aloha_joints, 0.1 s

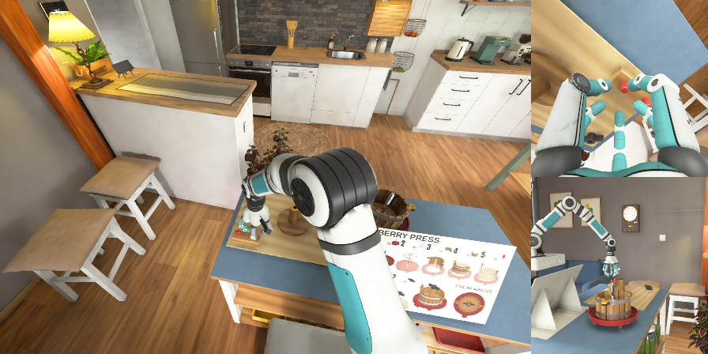R joints -37 37 101 0 41 -37, 500 329 121, 1 1 -100, 28 96 1, 47, tips 0 -32 146, 31 -10 146, 18 25 146, -19 26 146, -31 -10 146. Torso joints 726. Base. Camera 24 205 877, 71 13 -69, 18 -98 0
[-0.640, 0.653, 1.760, 0.001, 0.713, -0.645, 0.30, 0.000, -0.032, 0.146, 0.031, -0.010, 0.146, 0.018, 0.025, 0.146, -0.019, 0.026, 0.146, -0.031, -0.010, 0.146, 0.726, 0.000, 0.000, 0.000]

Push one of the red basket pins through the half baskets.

[-0.660, 0.678, 1.738, 0.000, 0.715, -0.632, 0.30, 0.000, -0.032, 0.146, 0.031, -0.010, 0.146, 0.018, 0.026, 0.147, -0.018, 0.025, 0.146, -0.032, -0.011, 0.146, 0.726, 0.000, 0.000, 0.000]
